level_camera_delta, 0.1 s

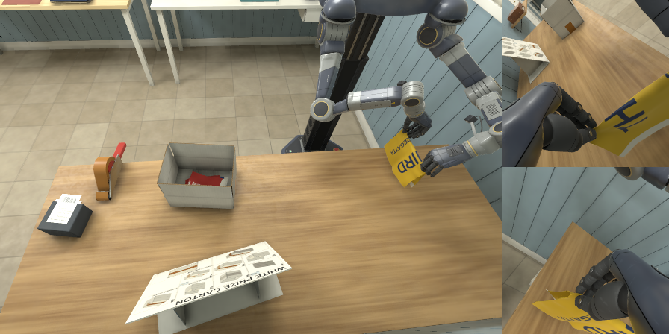R 682 748 678, 0 100 0, 100 0 6, 0, tips 15 40 125, 21 54 126, 4 52 126, -13 47 122, -28 50 109. L 692 751 498, -1 100 0, 100 1 5, 0, tips 15 -39 125, 22 -52 126, 4 -51 126, -13 -47 121, -28 -49 109. Base. Camera 1745, 3 84 54, 100 -3 0

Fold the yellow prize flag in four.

R499523500t501517494i500491496m500493497r500501500l500500500 L499523499t501482494i499511496m500505498r500499500l500499500 B500500500
